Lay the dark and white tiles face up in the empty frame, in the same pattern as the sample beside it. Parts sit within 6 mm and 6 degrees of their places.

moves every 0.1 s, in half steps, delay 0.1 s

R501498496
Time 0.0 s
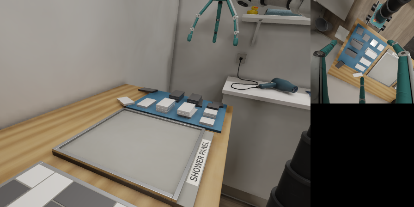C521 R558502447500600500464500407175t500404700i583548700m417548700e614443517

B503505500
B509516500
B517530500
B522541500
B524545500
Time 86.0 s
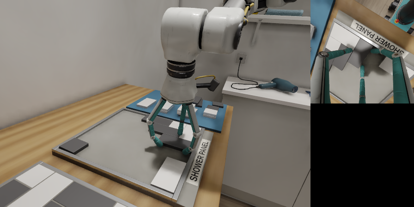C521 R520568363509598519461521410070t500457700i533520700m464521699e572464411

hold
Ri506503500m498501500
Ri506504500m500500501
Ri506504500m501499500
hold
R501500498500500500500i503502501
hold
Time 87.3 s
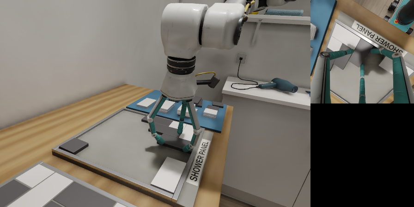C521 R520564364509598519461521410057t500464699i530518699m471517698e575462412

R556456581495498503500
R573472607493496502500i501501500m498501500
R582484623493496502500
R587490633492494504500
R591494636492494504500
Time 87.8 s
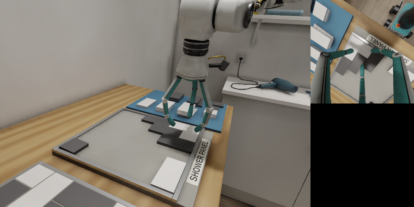C521 R531558382506599515463517409065t500461700i534519699m466520699e601459422

R592496637492494504500
R592496637493496502500
R591496636493496502500
R591496636493496502500
R591498636493494502500
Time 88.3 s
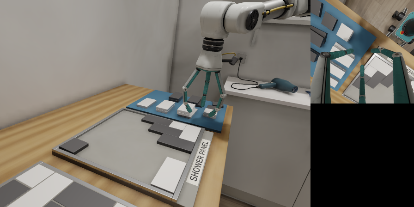C521 R549558408504599510466510407065t500461700i534519699m466520699e634462424

R592498639493494502500
R592500639492494504500e610516470
R592500637492496504500e596516470
R590504632493496502500e576518472
R584508624495496503500
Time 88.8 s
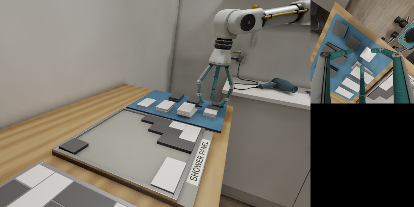C521 R566558434501600504469504405065t500461700i534519699m466520699e656465419

R571512607495496503500
R558514586496496501500
R542510560
R528506538500498500500
R515502519
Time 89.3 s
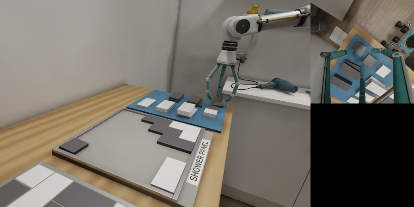C521 R578561453500600500471500404065t500461700i534519699m466520699e661466416

hold
hold
hold
hold
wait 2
R501510496
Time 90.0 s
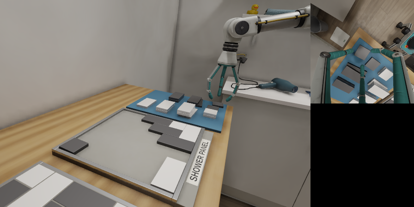C521 R580561455500600501471501404065t500461700i534519699m466520699e661466416

R501524496498502499500
R501538496
R501542496
R501536496
R501526496
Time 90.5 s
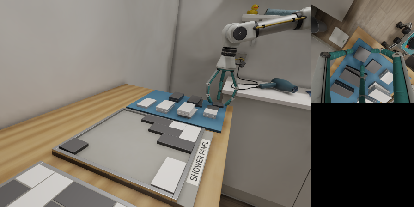C521 R580568455501600499471500404065t500461700i534519699m466520699e659466417

R501514496
hold
hold
Rt500503500i498499500m502499500
Rt500505500i496498500m504497500
Rt500505500
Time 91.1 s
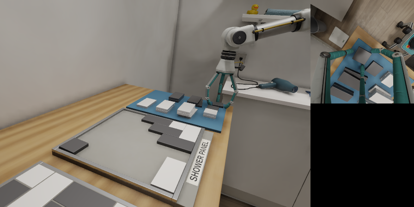C521 R580570455500600500471500404062t500463700i532519699m467519699e659466417

Rt500505500i496498500m504497500
Rt500504500i496498500m504498500
Rt500504499i496498499m504498499
Rt500505499i493496499m507496499
hold
Rt500505499i492496499m508496499
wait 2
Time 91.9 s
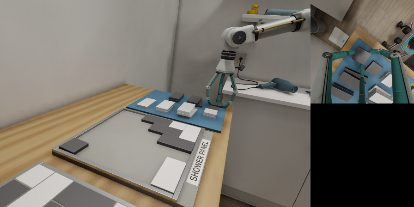C521 R580570454500600499471500404053t500469699i529517699m470516699e658466417

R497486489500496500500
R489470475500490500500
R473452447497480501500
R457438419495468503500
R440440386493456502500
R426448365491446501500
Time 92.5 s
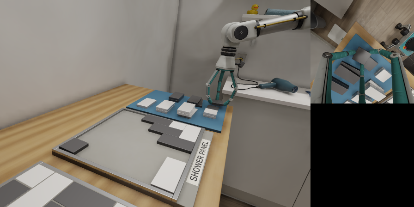C521 R575563447500600498481498402053t500469699i529516700m471516699e659465417

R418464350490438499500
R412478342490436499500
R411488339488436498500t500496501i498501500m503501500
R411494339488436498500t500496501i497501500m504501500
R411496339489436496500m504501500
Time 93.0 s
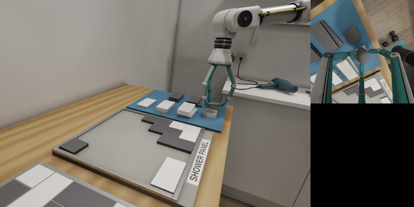C521 R559558418502600492521492403051t500471699i529515700m470515700e644463422

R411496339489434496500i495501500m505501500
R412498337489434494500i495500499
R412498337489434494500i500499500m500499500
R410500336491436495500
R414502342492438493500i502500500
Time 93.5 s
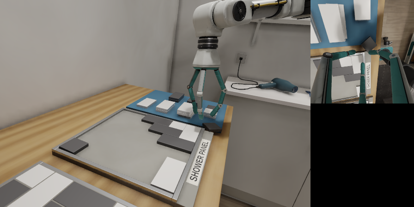C521 R541558388510599488560484422047t500469699i525515699m475516700e615463424

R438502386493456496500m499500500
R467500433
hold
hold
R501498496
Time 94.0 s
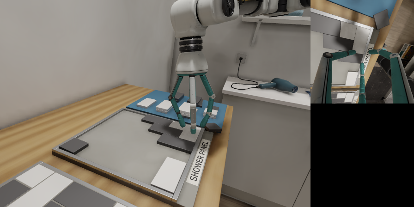C521 R532558371516598488576480438049t500469699i527516699m473515700e599464422

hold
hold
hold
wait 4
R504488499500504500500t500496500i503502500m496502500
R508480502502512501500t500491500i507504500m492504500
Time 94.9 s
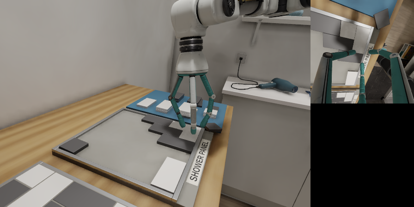C521 R532558371515598487576480438049t500469699i527516699m473515700e599464422

R514472509502528501500t500492500m493504500
R520470515504544501500
R526476523505562504500i502501500
R531482527505574504500
R534488530506582502500
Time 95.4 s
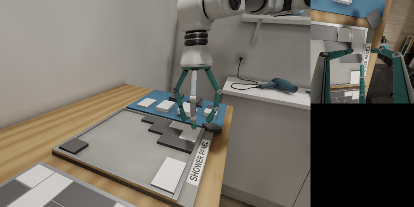C521 R535554373511598486559482421066t500460699i534520699m466519700e609463424

R536492531506586502500
R536496533508588501500
R536498533508588501500
R536498531508588501500
R536498531506588500500e570494499
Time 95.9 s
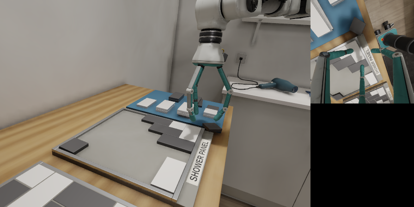C521 R541553380502599487507487401066t500460699i534520699m466519700e624464425

R536498531507588498500e566498496
R534498530507590498500e560496496
R534498530506590496500
R534498530506590496500
R534500530506588496500
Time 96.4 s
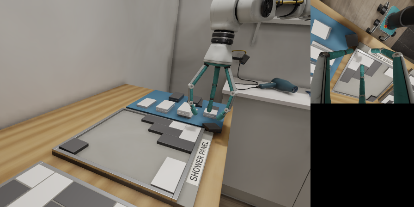C521 R547553387497600492450491414066t500460699i534520699m466519700e634464424

R534506530506588494500
R533516529504586493500
R529526528504580495500
R524534524502570494500
R521534519501556496500
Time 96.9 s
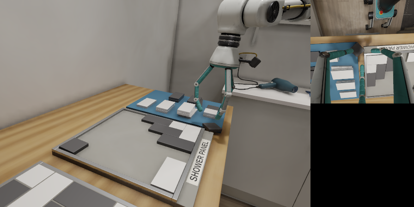C521 R553556393497600496411496454066t500460699i534520699m466519700e641465423

R515526513501540496500
R510518507501526498500
hold
R504504499
hold
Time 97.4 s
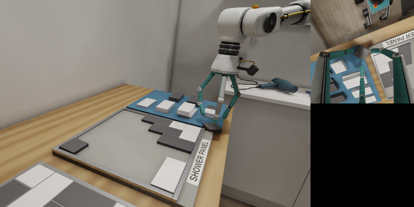C521 R555561396498600497403498475066t500460699i534520699m466519700e642465423

hold
hold
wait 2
R499510496500502500500
R497524497
R497538497501502498500
